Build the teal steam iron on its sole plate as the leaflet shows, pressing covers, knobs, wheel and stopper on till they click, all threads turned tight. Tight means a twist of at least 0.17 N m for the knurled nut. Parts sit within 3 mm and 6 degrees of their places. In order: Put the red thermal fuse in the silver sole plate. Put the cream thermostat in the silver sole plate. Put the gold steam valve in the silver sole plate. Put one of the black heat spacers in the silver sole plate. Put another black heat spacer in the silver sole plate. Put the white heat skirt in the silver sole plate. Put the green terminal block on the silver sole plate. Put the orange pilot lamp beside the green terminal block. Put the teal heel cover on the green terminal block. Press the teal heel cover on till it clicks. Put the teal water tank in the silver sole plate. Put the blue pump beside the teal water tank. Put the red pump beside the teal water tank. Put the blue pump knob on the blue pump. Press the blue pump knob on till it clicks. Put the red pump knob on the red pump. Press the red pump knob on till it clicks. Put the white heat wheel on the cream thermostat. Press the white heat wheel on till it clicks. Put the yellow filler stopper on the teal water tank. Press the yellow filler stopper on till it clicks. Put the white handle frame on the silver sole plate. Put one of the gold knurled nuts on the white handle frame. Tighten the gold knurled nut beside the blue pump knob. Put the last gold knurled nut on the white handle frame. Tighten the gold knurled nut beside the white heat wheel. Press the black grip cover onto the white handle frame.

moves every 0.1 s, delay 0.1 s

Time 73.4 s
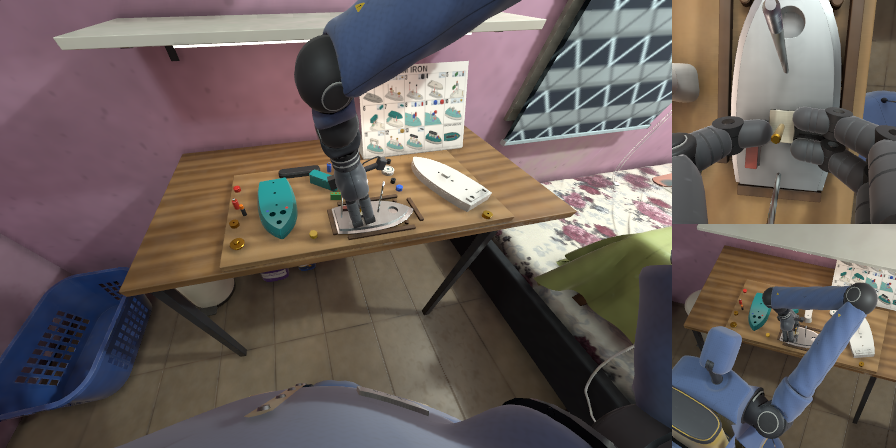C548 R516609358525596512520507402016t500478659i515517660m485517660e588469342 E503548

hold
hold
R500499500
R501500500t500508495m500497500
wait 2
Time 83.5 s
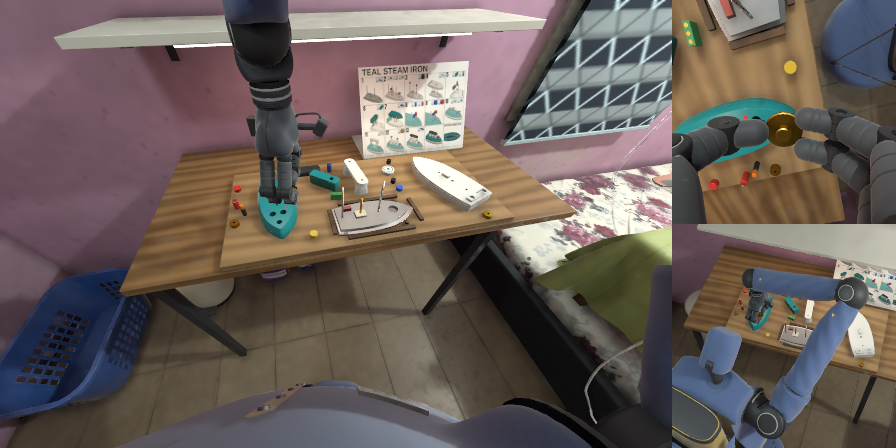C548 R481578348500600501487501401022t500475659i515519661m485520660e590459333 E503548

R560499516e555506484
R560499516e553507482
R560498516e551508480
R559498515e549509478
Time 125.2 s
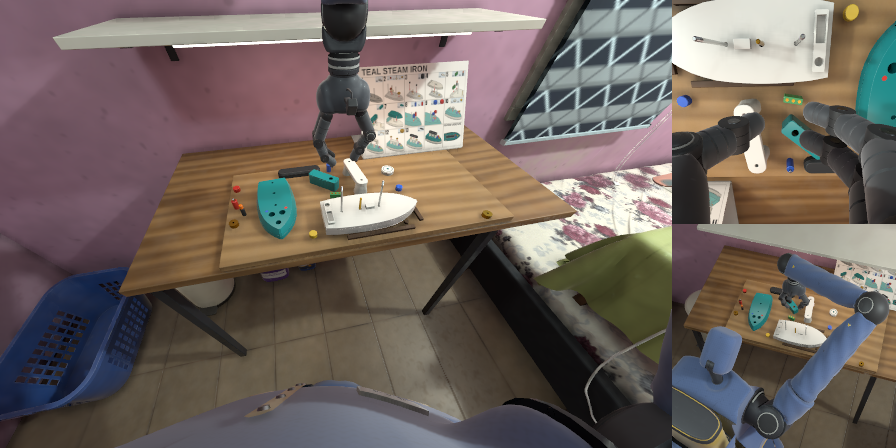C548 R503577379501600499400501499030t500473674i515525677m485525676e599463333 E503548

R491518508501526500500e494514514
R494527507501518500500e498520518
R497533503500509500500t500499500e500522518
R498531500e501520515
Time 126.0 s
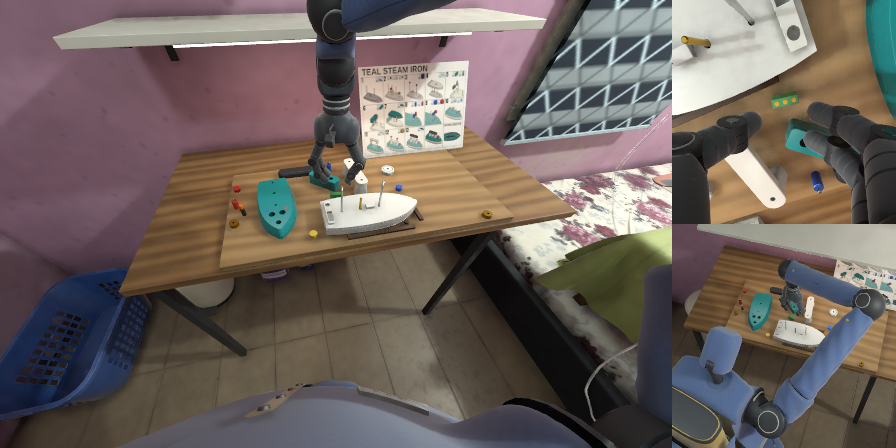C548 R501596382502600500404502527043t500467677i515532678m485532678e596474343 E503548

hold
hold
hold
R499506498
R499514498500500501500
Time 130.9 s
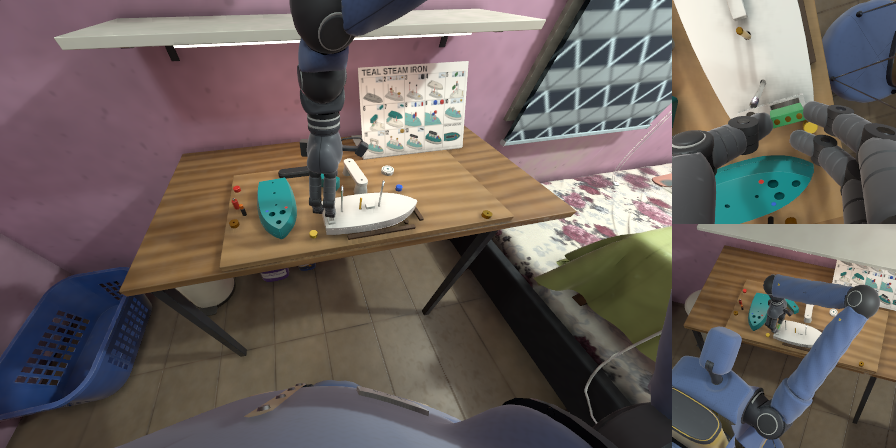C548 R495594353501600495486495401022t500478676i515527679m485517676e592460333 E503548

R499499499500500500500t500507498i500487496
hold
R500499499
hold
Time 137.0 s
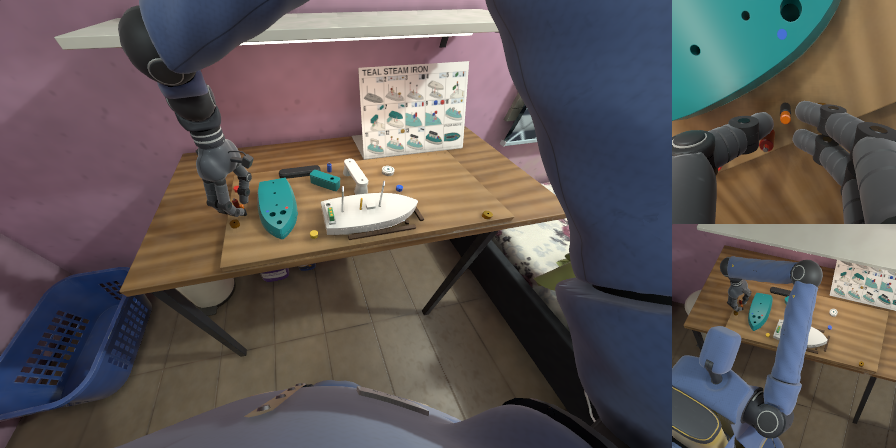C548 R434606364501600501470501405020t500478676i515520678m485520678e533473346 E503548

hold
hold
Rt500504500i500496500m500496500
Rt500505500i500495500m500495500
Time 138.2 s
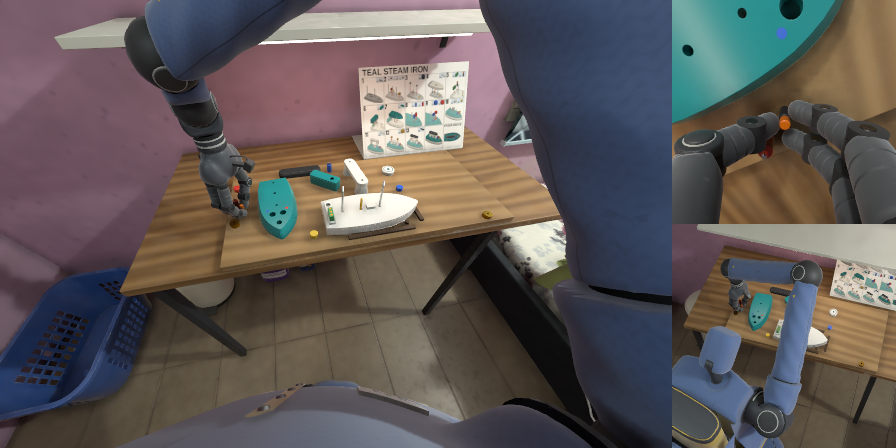C548 R434607364501600501470501405003t500486677i515513679m485509678e533473346 E503548

Rt500509497i500493497m500496498
R499497499t500507497i500492497
R499494499t500507497i500491496m500497499
R500489499i500490496e502494496
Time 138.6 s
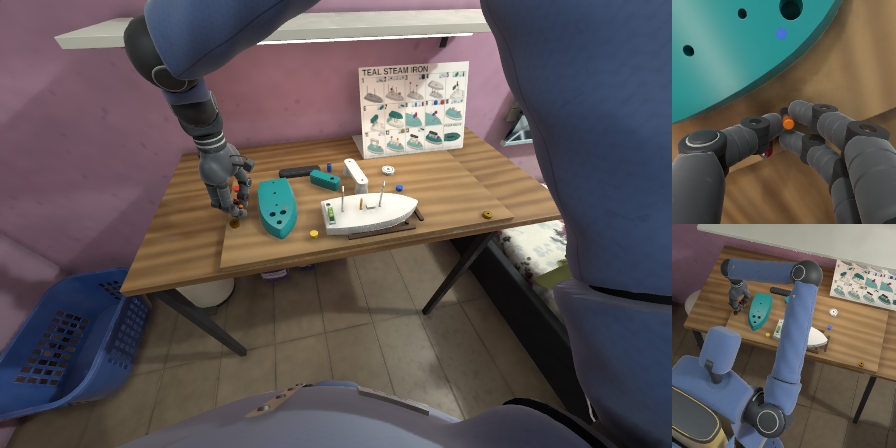C548 R434606364501600501470501405000t500488676i515514679m485506676e533473346 E503548

R500486499e503492495
R500490499e502495497
hold
hold
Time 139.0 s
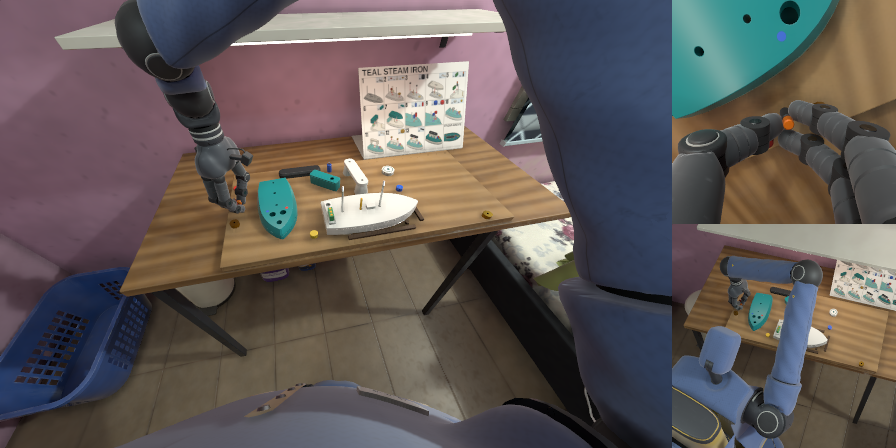C548 R434602364501600501470501405000t500489676i515514679m485505676e534470345 E503548

hold
hold
R505485499500503500500
R514472499500508501500
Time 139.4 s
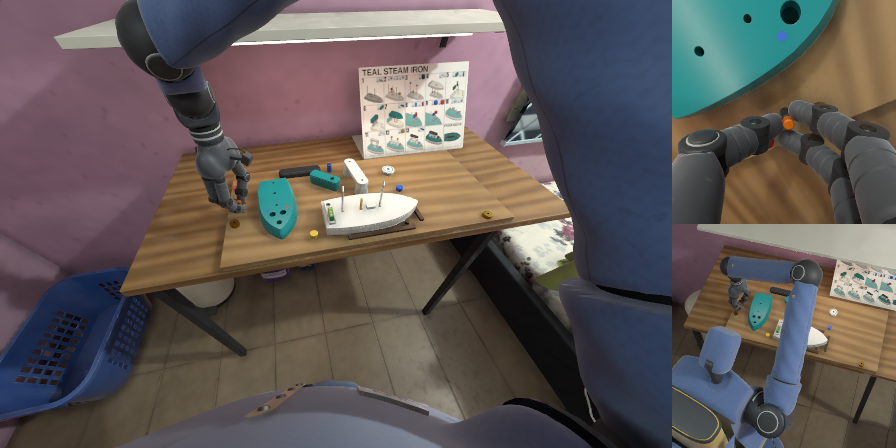C548 R435601364501600500469501405000t500489676i515514679m485505676e535469344 E503548

R534472499499517501500
R553481499497525501500e560498505
R564489500496531501500e571503506
R568493500496533501500e574508505
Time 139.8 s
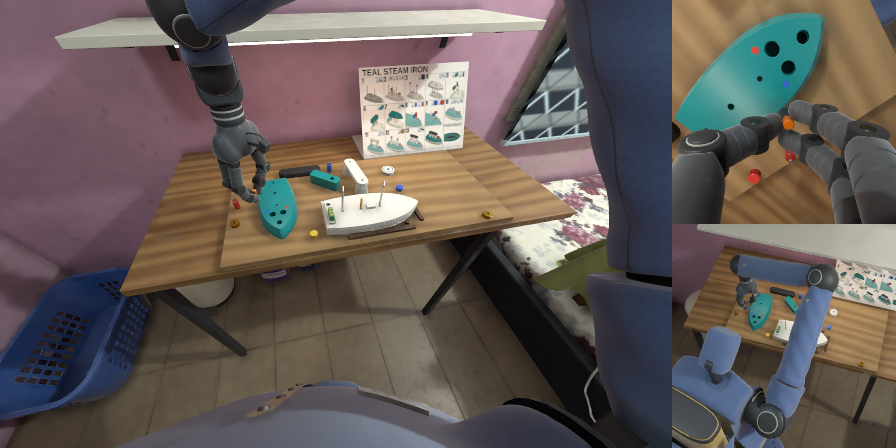C548 R451592364499600499445498417000t500489676i515514679m485505676e550467344 E503548

R568495500496534500500e574511502
R566496499495533500500e572512497
R563497499495532499500e567512494
R557498499495529499500t500505498e559512492
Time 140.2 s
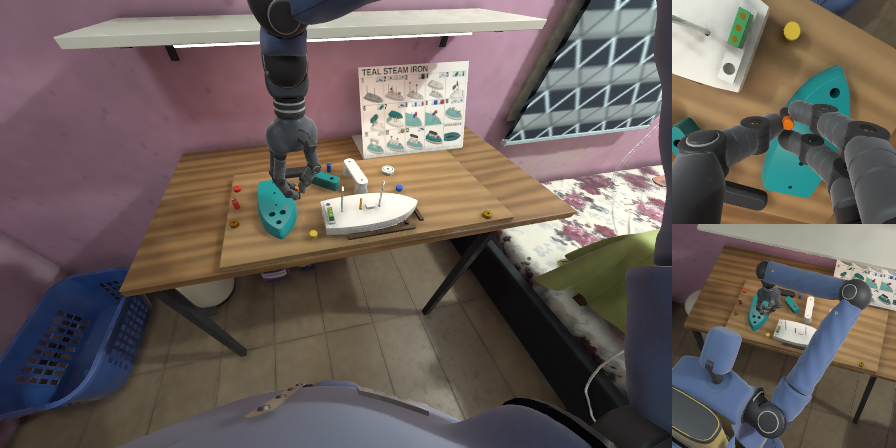C548 R479591364496600494412493453000t500489676i515513679m485505676e582470344 E503548

R541503500496521499500
R525507500498512498500
R510506499499505498500
R501501499
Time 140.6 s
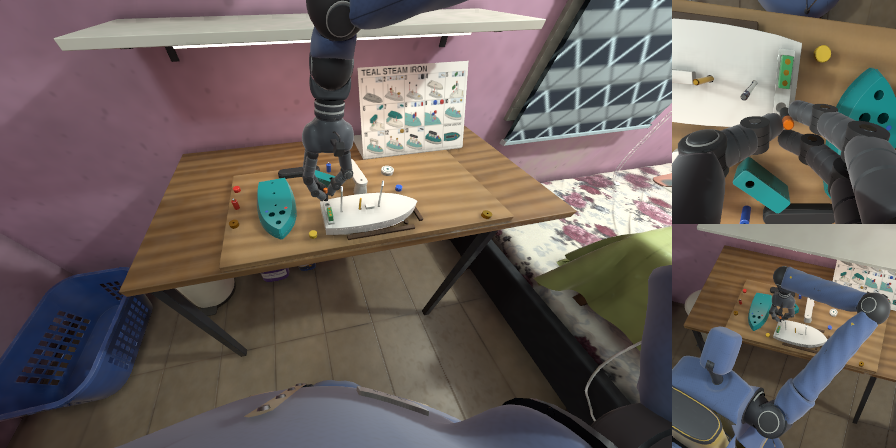C548 R495593364495599491403493479000t500488676i515513679m485505676e601475342 E503548

hold
hold
R499504500500500499500
R499510500
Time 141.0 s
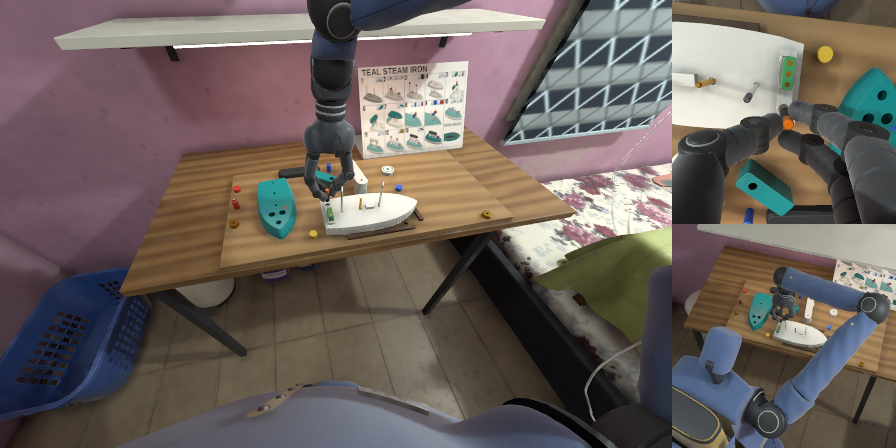C548 R495593364495599491403493479000t500488676i515513679m485505676e601475342 E503548

R499512500
R500510499
hold
R499501499
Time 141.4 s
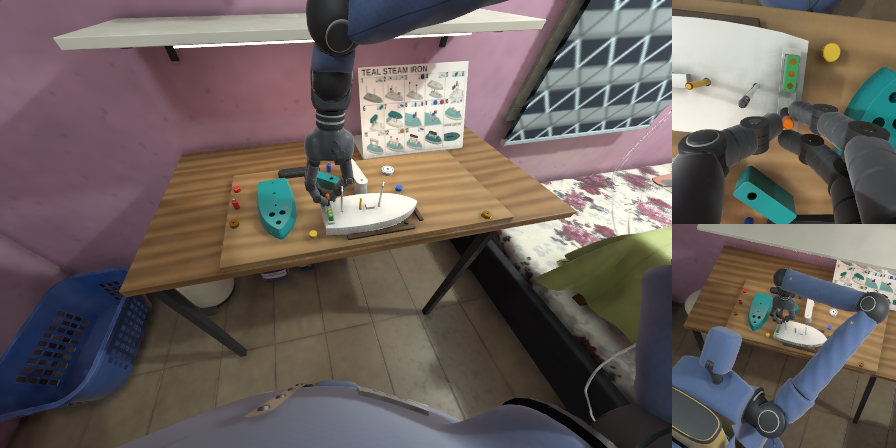C548 R495598364496599491403494479000t500488676i515513679m485505676e600478344 E503548

hold
hold
Rt500504499i500492497
Rt500501500i500497499
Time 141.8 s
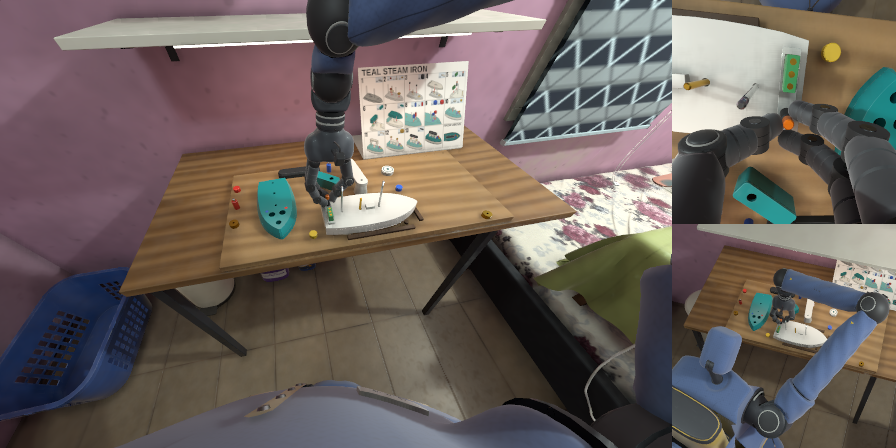C548 R495598364496599491403494479000t500488676i515513679m485505676e600478344 E503548

Rt500499500i500501500m500501500
Rt500498499i500502500m500503500
Rt500497499i500503499m500504500
Rt500496500i500504500m500505501
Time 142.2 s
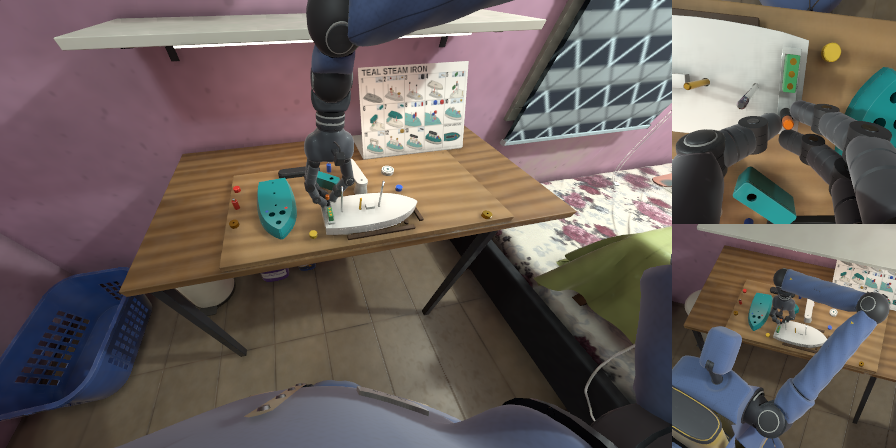C548 R495598364496600491403494479003t500486676i515516679m485507676e600478344 E503548

Rt500495500i500504499m500508501
Ri500501500m500508502
Rt500498500
Ri500499500m500504501
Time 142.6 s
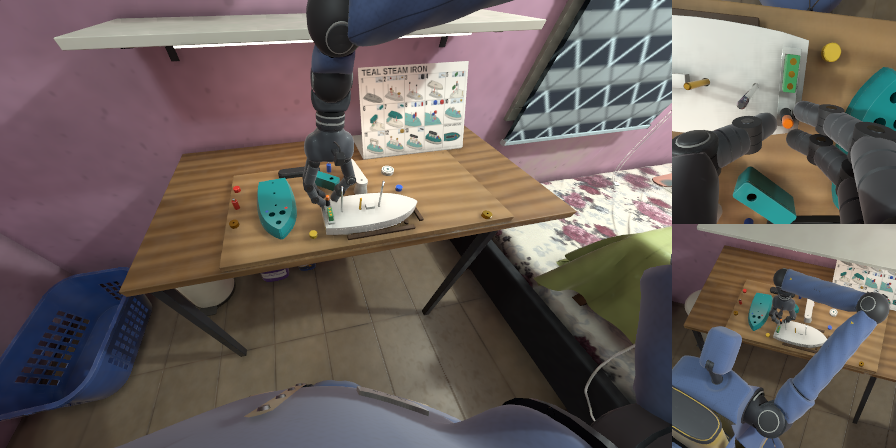C548 R495598364496600491403494479013t500481676i515518678m485515678e600478344 E503548

hold
hold
R499494500500501500500t500491500i500508499m500509500
R499489502500502500500t500483500i500517499m500517500
R498486507500505499500t500476500i500524500m500524500
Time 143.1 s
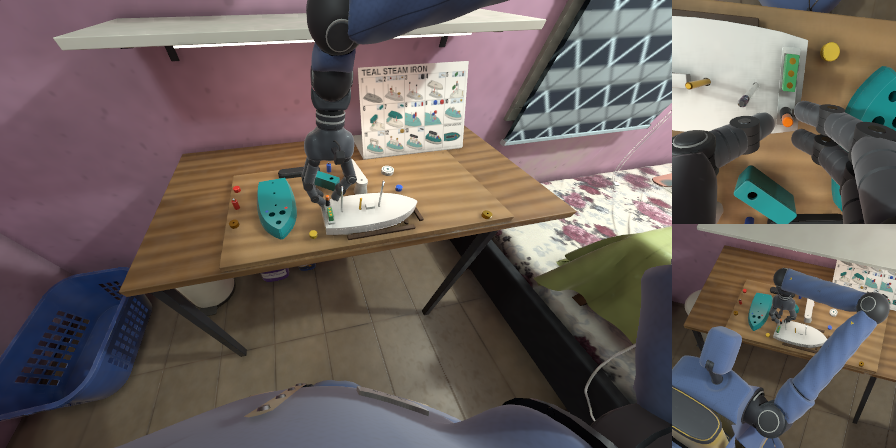C548 R495596364495599491402494480029t500473676i515525678m485524678e601477343 E503548

R497487512500508498500t500474500i500527500m500527500e494493498
R497489517501511498500t500474500i500527500m500528500
R497491521502514498500t500479500i500522500m500522500
R497494522502514498500
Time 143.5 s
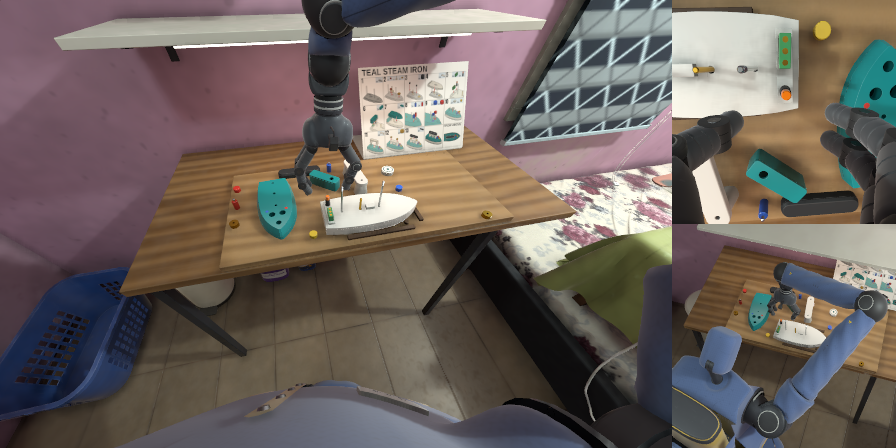C548 R494591372497600493400496495093t500442677i515557678m485557679e598475343 E503548

R496496521501513498500
R496497519501512498500
R497497518502512498500e490500503
R497497517502511498500
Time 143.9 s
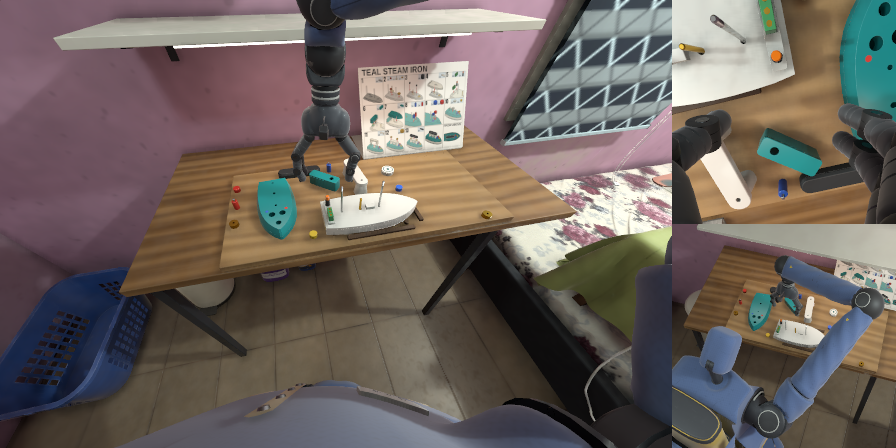C548 R493591379498600494401499512104t500436676i515562678m485562678e595476344 E503548

R497497516502511499500
R497498514502510499500
R498498514502509499500
R498498512501508499500
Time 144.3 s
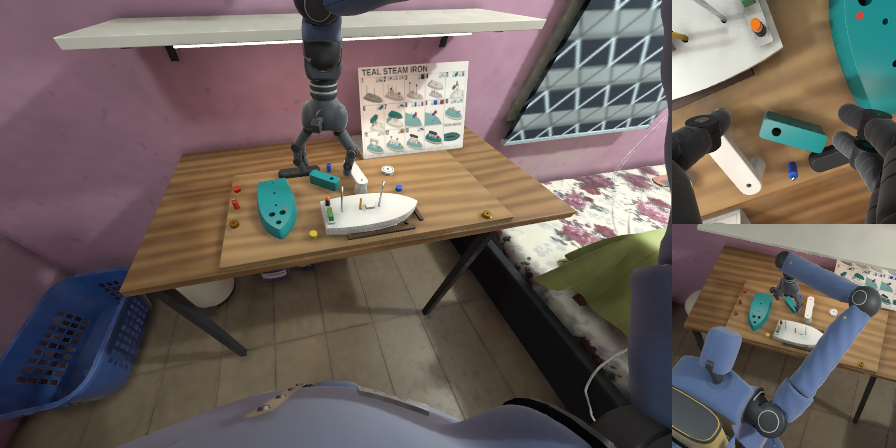C548 R493590387499600497404500528104t500436676i515562678m485562678e591476346 E503548

R498499511501507499500
R498500510501507499500
R498500509501507499500
R498500508501506499500
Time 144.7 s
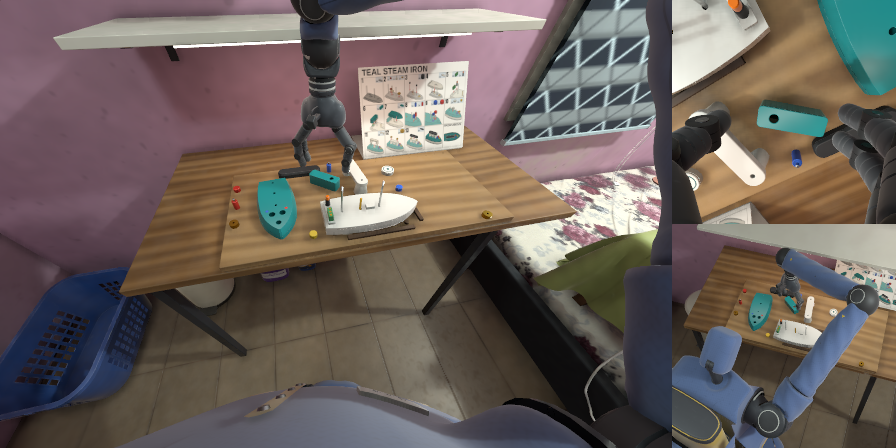C548 R492590392500600498408501539104t500436676i515562678m485562678e589477347 E503548

R498501507501505499500e495501502
R498502506501504500500
R498502506501504500500
R499502505501503500500m500501500
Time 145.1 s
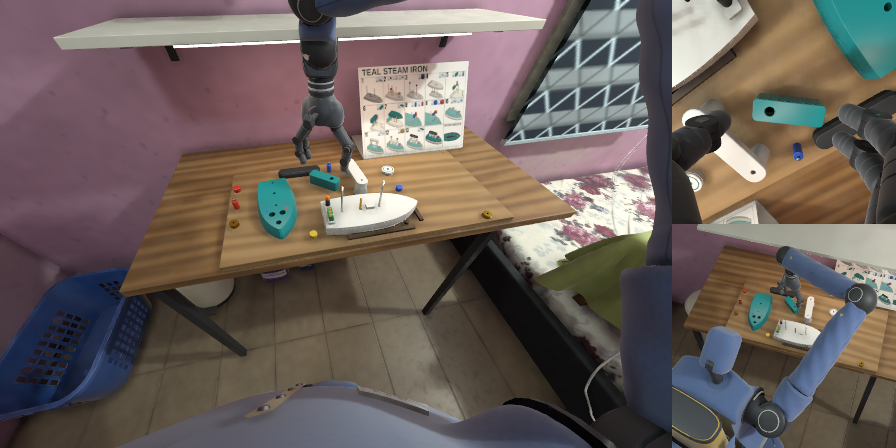C548 R492591395500600499411501545104t500436676i515562678m485562678e587478348 E503548

R499503504501503499500
R499503502
R498503501501501500500
R498503501
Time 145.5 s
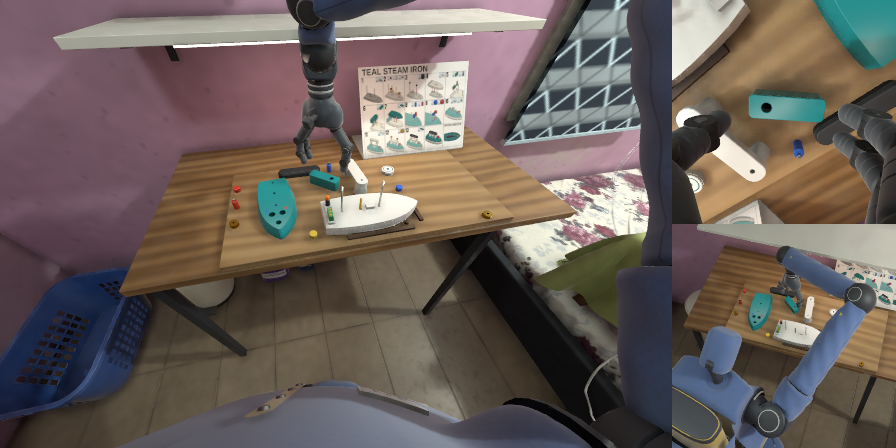C548 R492593397501600499412501547104t500436676i515562678m485563678e586479349 E503548

R499503500500501500500
R499502499
R499501499
R499500499
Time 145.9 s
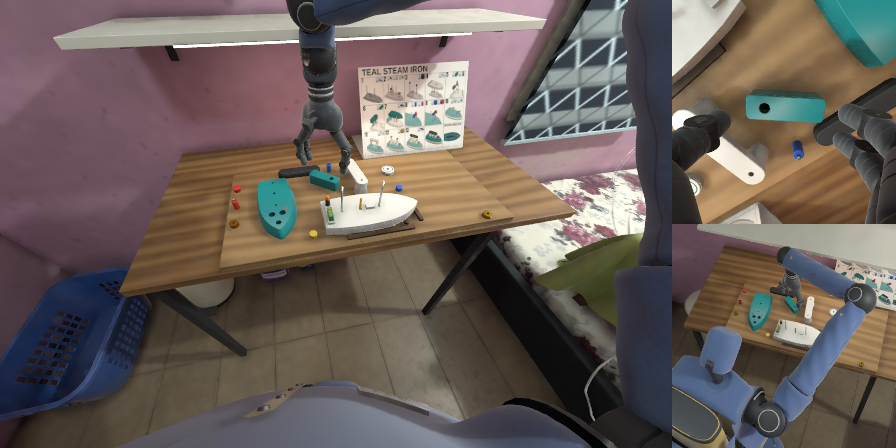C548 R492594397501600500412501548104t500436676i515562678m485563678e586480349 E503548

hold
hold
R499507499
R498514498
R498519499
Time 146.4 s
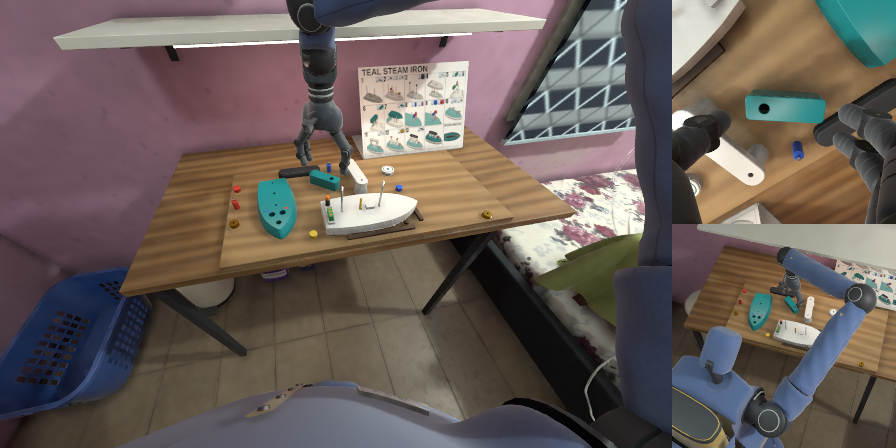C548 R492597397501600500412501548104t500436676i515562678m485563678e586482351 E503548

R499518499e500511506
R499517498e500510505
R499513499e500509505
R499507499e501506503
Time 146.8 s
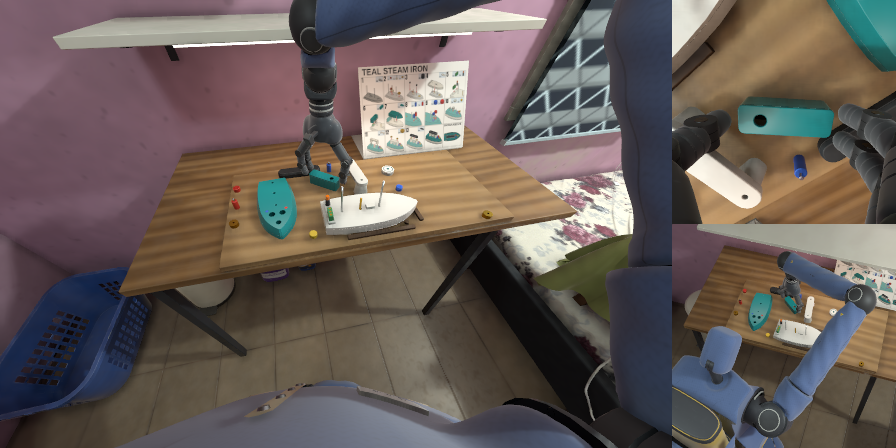C548 R491604397501600500412501548104t500436676i515562678m485563678e586486353 E503548

hold
hold
Rt500504500i500496500m500496500
Rt500505500i500495500
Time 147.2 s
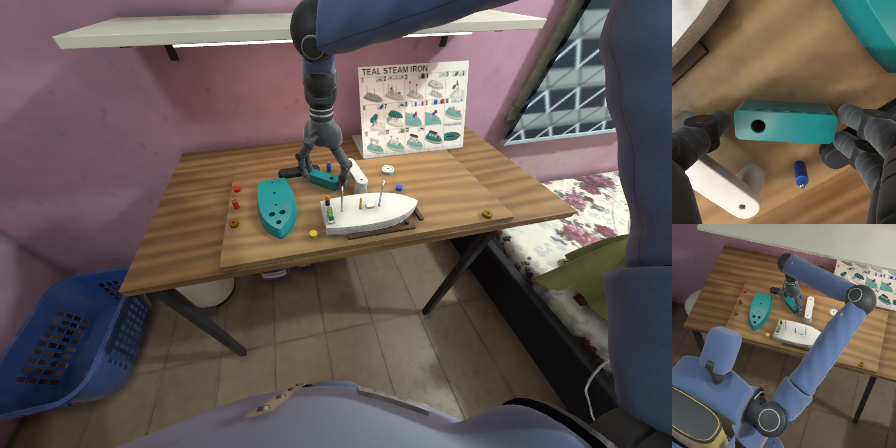C548 R491605397501600500412501548104t500436676i515562678m485563678e586486353 E503548

Rm500496500
Rt500503500i500495500m500496500
Ri500495500m500495500
Rt500497500i500500499
Rt500502500i500498500m500499500
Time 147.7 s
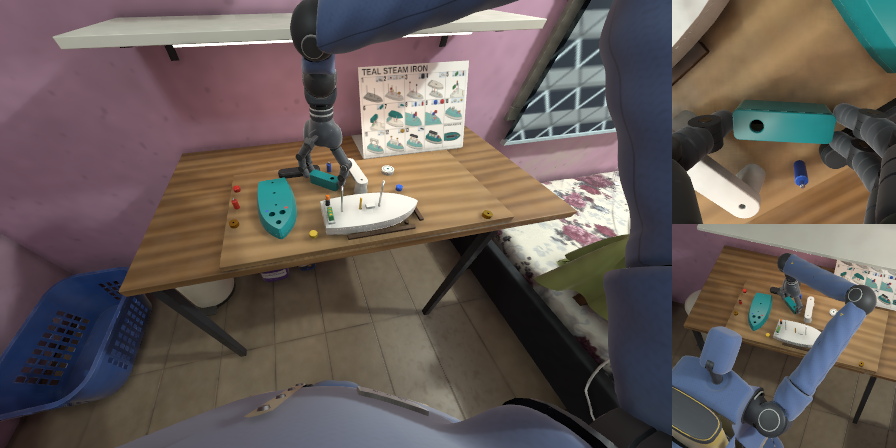C548 R491605397501600500412501548095t500440676i515557678m485558678e586486353 E503548

Rt500509500i500494500m500495500
Rt500516500i500489500m500491500
Rt500515500i500489500m500490500
Rt500516499i500486499m500487499
R499497500t500516499
R499494500
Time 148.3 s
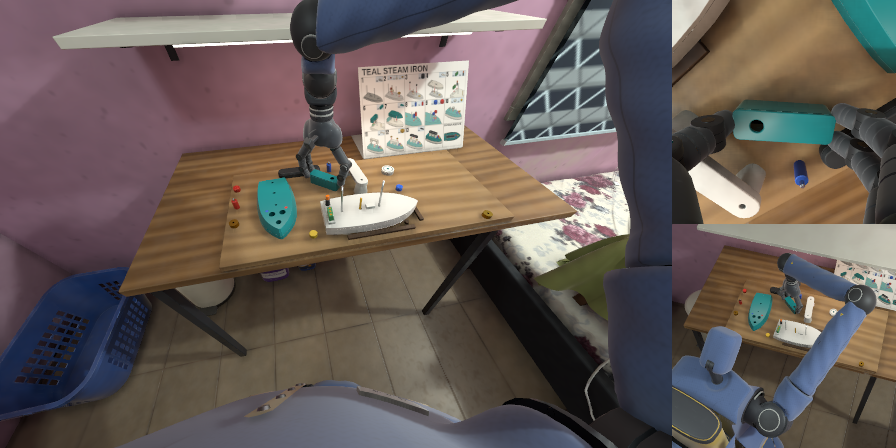C548 R491605397501600500412501548092t500442677i515555678m485556678e586486353 E503548

R499489499i500487500
R499486499
R499489499
hold
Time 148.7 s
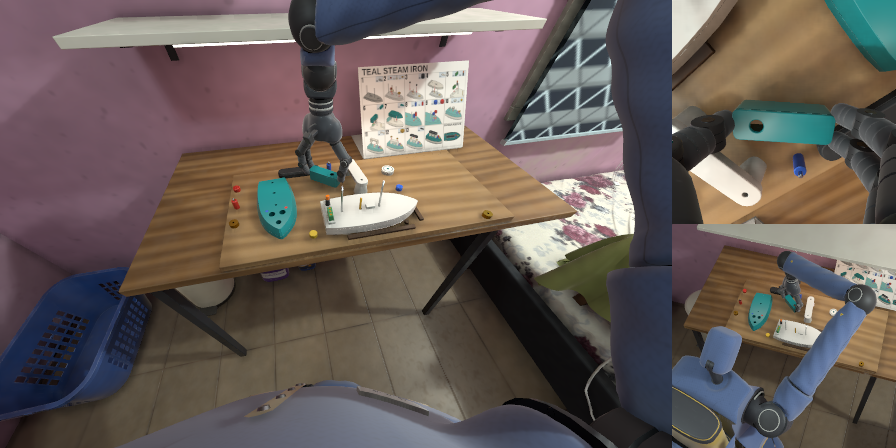C548 R491601397501600500412501548092t500442677i515555678m485556678e586484352 E503548

hold
hold
R499484499500499500500
R499468496500496500500
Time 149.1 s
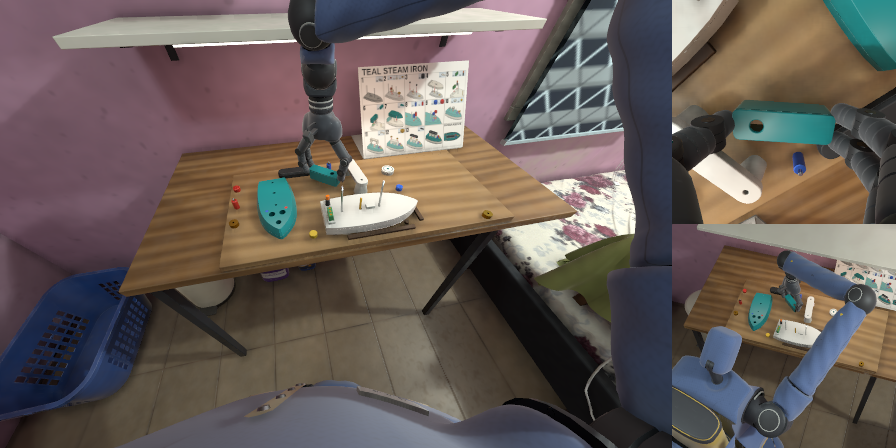C548 R491601397501600499412501548092t500442677i515555678m485556678e586484352 E503548

R500460487500482500500e503473483
R502463477500467500500e505469479
R503475471500456500500e507473480
R502489468500451500500e508481484
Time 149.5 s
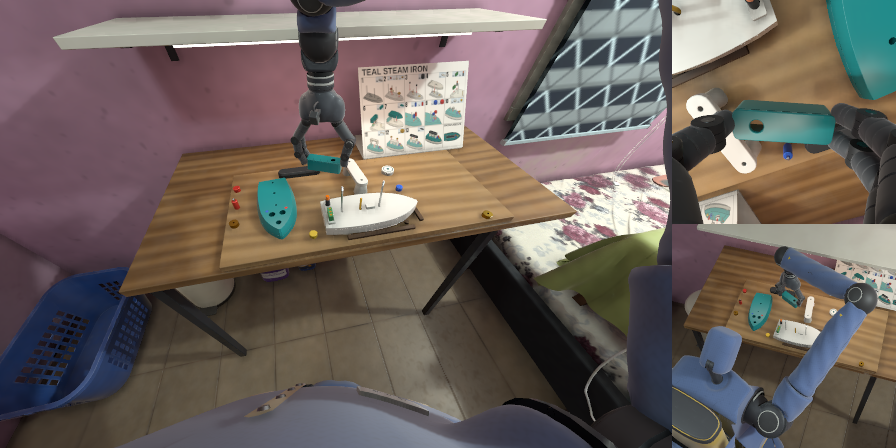C548 R492585389500600500400500508092t500442677i515555678m485556678e589471343 E503548

R503496467500449499500e507484486
R503497467500449499500e507484485
R503495467500450500500e507484484
R503495466499449500500e508485484
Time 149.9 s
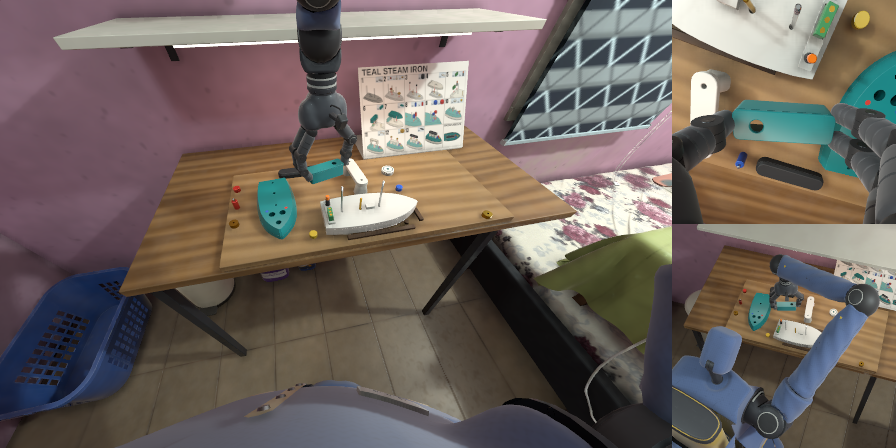C548 R494584375501600501422501438092t500442677i515555678m485556678e592463336 E503548

R503495466499449500500e507485485
R502496467500450500500e506486485
R502497468500451500500e506487486
R502498471500455500500e505490488
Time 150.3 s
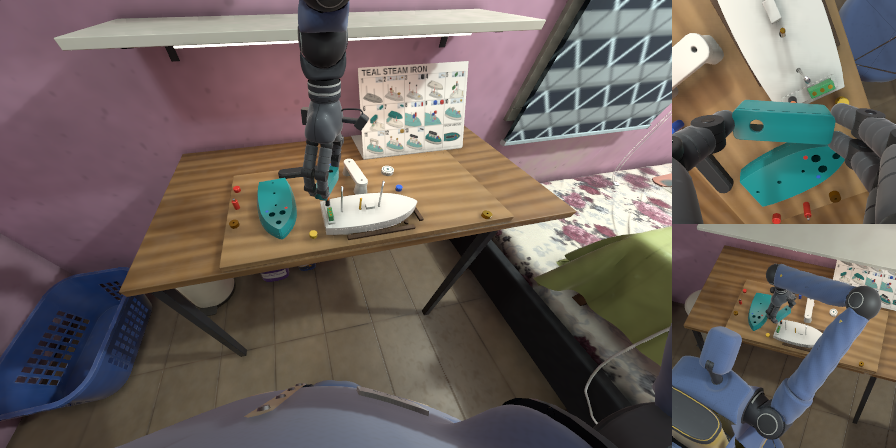C548 R495583362500600501485501401092t500442677i515555678m485556678e594456329 E503548

R502502478499467500500e504495493
R501506486499479500500e502501499
R500506493499490500500
hold
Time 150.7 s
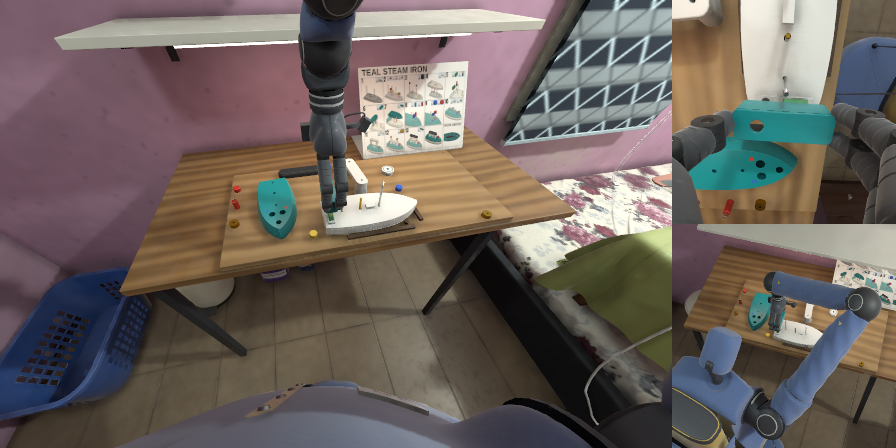C548 R496584356500600500520500402092t500442677i515555678m485556678e595454327 E503548

hold
hold
R499506500
R500514501501501500500
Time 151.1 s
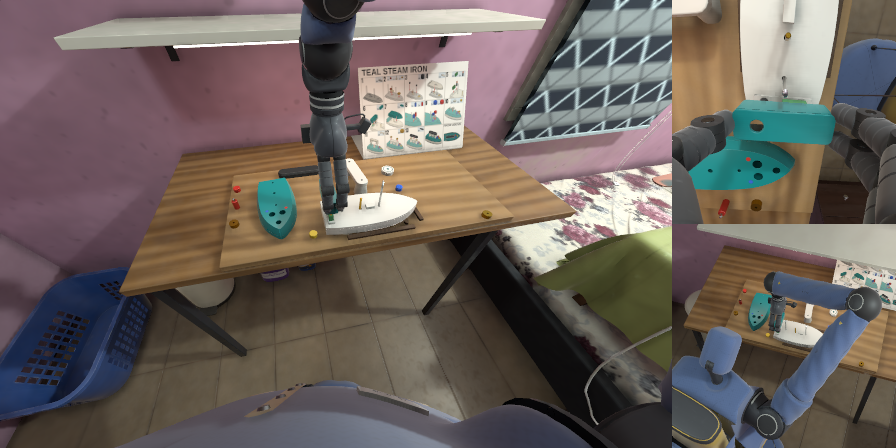C548 R496585356500600500520500402092t500442677i515555678m485556678e595455328 E503548

R500519501
R499518500
R499517499501500500500
R499514498
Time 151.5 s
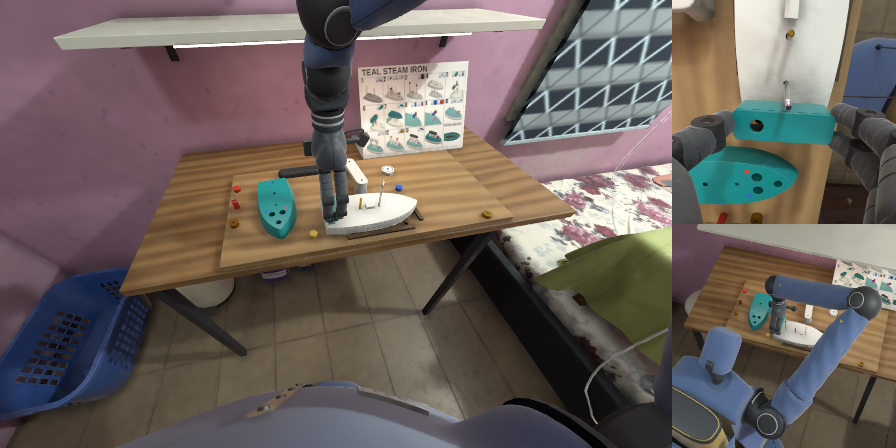C548 R496593356500600500519500402092t500442677i515555678m485556678e594459331 E503548

R499508499
R499502499
hold
hold
Rt500512500i500490500m500490500
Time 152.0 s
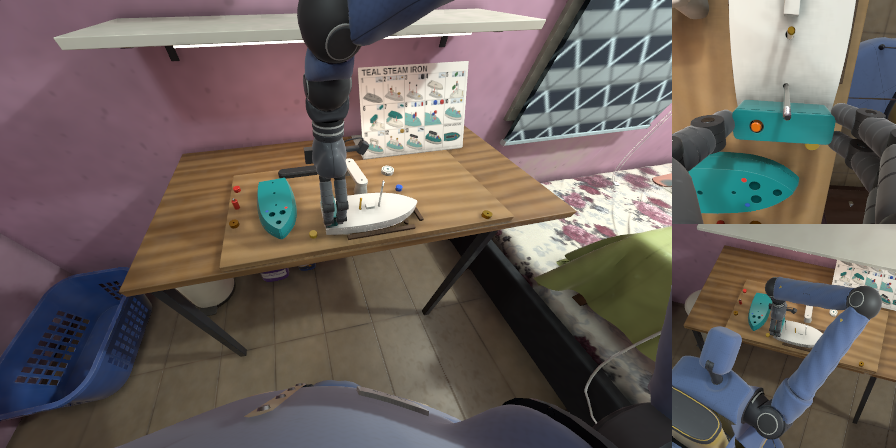C548 R496596356500600501519501402092t500442677i515555678m485556678e593461333 E503548

Rt500504500i500497500m500497500
Rt500499500i500501500m500501500
Rt500498500i500502500m500502500
Rt500497500i500503500m500503500
Rt500496500i500504500m500504500
Ri500505500m500504500
hold
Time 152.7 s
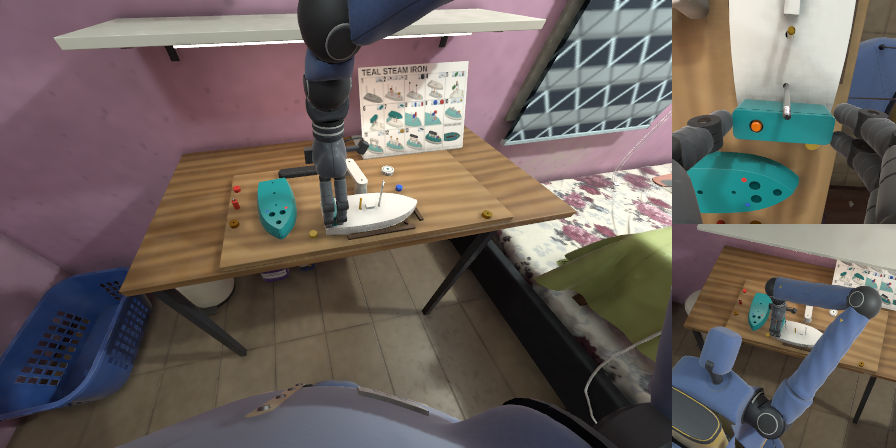C548 R496596356500600501519501402099t500438677i515559678m485560678e593461333 E503548

hold
hold
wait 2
R499485499e503492491
R499470499e505484483
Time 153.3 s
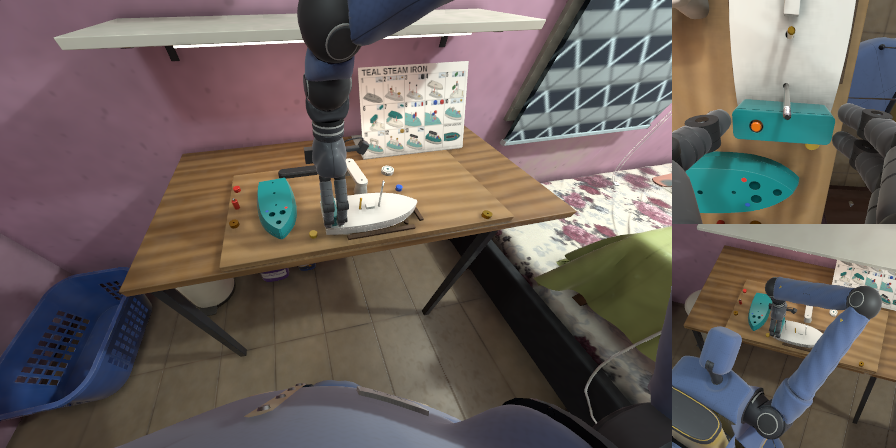C548 R496596356500600501519501402104t500436677i515562678m485562678e593461333 E503548

R499459498500501500500e508482480
R501460498500506501500e512486482
R506472499499520503500e522497488
R511485499498534505500e532510495
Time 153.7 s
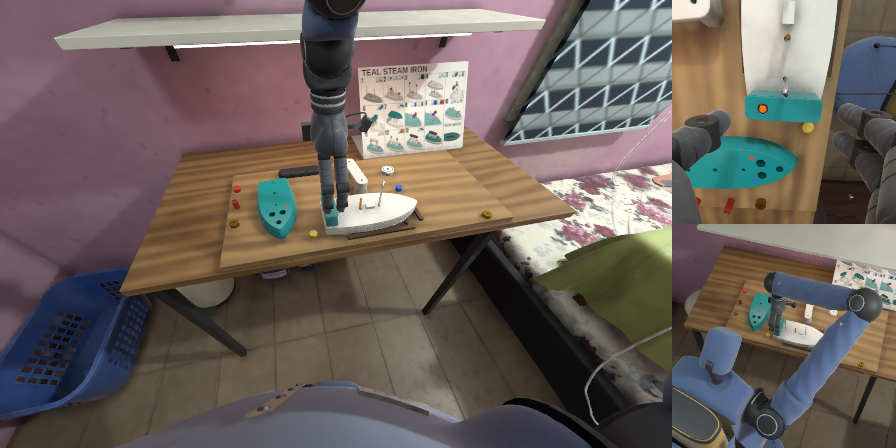C548 R497580356499600501512502401104t500436677i515562678m485562678e599454324 E503548

R515494499496543506500e540519499
R516498499495548507500e543523499
R516499498494549507500e543525498
R516499497493549507500e543525497
